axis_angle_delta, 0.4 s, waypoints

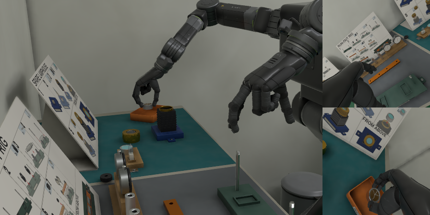R 513 -307 60, 0 0 -100, 97 -25 0, 32, tips 15 22 124, 24 69 125, 6 70 125, -10 43 56, -22 42 52. L 410 430 216, 0 0 -100, -100 0 0, 96, tips 15 12 123, 23 -106 124, 6 -106 125, -10 -40 66, -21 -39 60. Base. Camera 746 1104 471, -19 -94 -29, -98 21 -4

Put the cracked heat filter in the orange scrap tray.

right position: 0.0 0.2 -0.7; rotation: -0.01 0.03 1.00 1.1; gripper: 1.7; thumb: 0.1 0.7 -0.1; index: -0.1 -0.4 -0.1; middle: 0.0 -0.3 -0.1; ring: 0.0 0.0 0.0; little: 0.1 -0.1 0.0
left position: 0.1 0.0 -0.1; thumb: 0.0 0.0 0.0; index: 0.0 0.0 0.0; middle: 0.0 0.0 0.0; ring: -0.1 -0.1 0.1; little: 0.0 0.0 0.0
base: 0.0 0.0 0.0
